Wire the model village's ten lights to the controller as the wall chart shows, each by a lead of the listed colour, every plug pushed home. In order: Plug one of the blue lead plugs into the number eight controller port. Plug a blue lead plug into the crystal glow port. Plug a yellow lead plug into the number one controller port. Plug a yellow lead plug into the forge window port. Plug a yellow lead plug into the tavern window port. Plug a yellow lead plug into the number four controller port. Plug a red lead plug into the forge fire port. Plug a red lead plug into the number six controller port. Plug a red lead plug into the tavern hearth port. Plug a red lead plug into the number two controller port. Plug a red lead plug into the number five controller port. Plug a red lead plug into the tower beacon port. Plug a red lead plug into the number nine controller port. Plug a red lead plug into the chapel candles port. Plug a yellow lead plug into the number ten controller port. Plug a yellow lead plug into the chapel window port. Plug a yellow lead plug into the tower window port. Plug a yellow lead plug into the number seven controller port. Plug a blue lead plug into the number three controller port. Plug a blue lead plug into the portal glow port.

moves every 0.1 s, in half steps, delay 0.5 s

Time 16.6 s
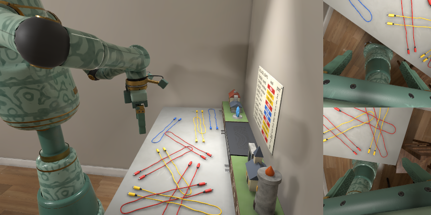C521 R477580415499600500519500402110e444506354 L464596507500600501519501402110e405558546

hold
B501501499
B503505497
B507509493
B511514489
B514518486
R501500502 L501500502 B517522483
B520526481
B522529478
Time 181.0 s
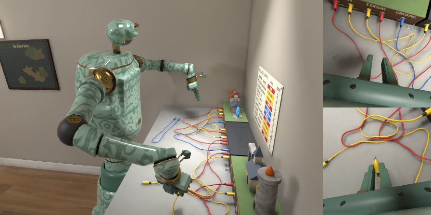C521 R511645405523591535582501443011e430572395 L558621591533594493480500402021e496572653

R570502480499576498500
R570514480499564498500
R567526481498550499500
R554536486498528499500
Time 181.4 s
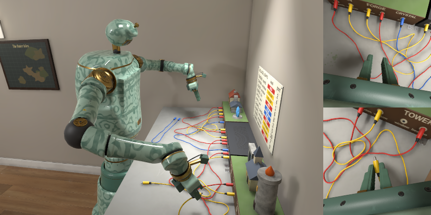C521 R526645399539591517538501408011e434575395 L558621591533594493480500402021e496572653

R538536492498510499500
R519522497
hold
R500500500
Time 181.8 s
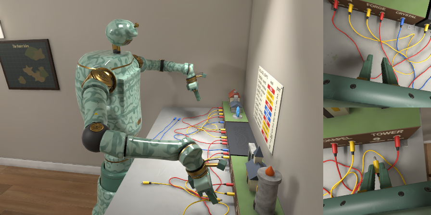C521 R541647395542591496488501401011e445581399 L558621591533594493480500402021e496572653

hold
hold
R504500499
R511500497
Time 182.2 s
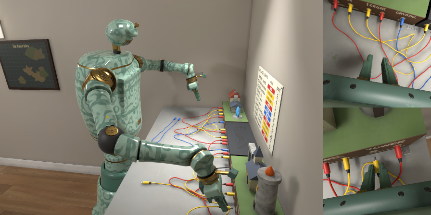C521 R548653393541591492480501402011e455586404 L558621591533594493480500402021e496572653

R514498495
R511498497
R509498498
R509500498
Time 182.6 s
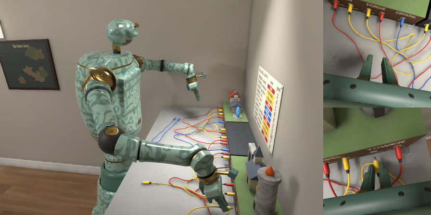C521 R548653393541591492480500402011e455586404 L558621591533594493480500402021e496572653

R513500497
R516500496
R518500495
R520500495
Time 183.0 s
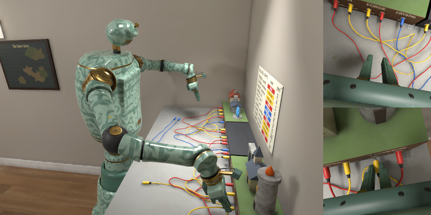C521 R551653393541591492480500402011e458587405 L558621591533594493480500402021e496572653

R520500495
R514500495
R507500498
R500500500
